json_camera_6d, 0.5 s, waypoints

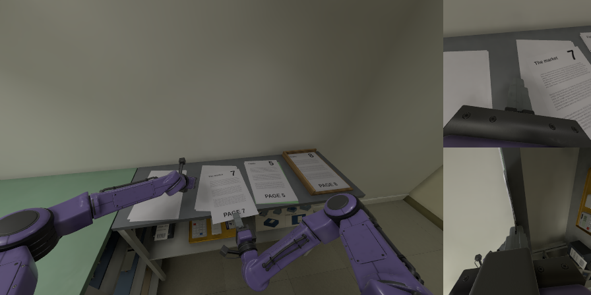R 65 307 656, -21 -48 85, 3 87 49, 2. L -147 167 750, 18 17 97, 97 15 -20, 0. Base. Camera 1510, 0 -81 -59
{"right": {"position": [0.065, 0.307, 0.656], "rotation": [0.978, -0.127, 0.168, 0.028, 0.870, 0.492], "gripper": 0.002}, "left": {"position": [-0.147, 0.167, 0.750], "rotation": [0.180, -0.974, 0.138, 0.967, 0.150, -0.204], "gripper": 0.000}, "base": [0.000, 0.000, 0.000]}

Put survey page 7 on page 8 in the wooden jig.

{"right": {"position": [0.065, 0.267, 0.637], "rotation": [0.978, -0.128, 0.166, 0.029, 0.866, 0.500], "gripper": 0.000}, "left": {"position": [-0.147, 0.167, 0.750], "rotation": [0.181, -0.974, 0.138, 0.967, 0.151, -0.203], "gripper": 0.000}, "base": [0.000, 0.000, 0.000]}
